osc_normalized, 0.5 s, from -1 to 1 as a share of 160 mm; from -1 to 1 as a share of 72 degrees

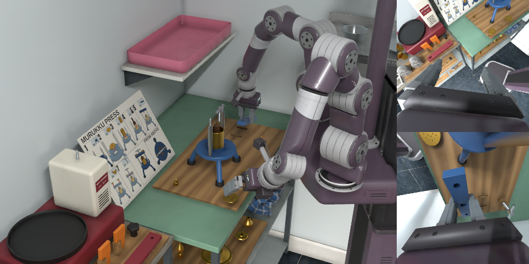R 248 -476 171, -6 -14 -99, 90 -43 1, 30. L 327 240 350, 40 -55 -73, -91 -31 -27, 94. Base. Camera 472 1498 1269, -2 -86 -50, -100 2 0

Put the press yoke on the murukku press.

[0.209, 0.574, 0.396, -0.095, 0.044, 0.001, 0.58, -0.001, 0.006, -0.001, 0.000, 0.000, 0.000, -1.00, 0.000, 0.000, 0.000]
